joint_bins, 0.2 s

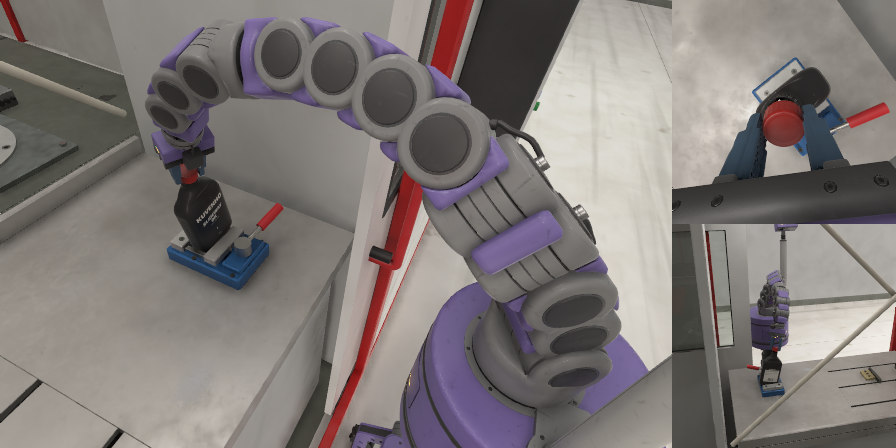R joints -28 16 21 12 -43 20 -146, 723 -79 1183, 31 -24 -92, -47 -88 7, 38. Torso joints 246. Base. Camera 214 417 1697, 24 -68 -69, -91 -41 9

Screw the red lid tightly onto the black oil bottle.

128 129 128 127 131 128 126 0 128 128 128 128
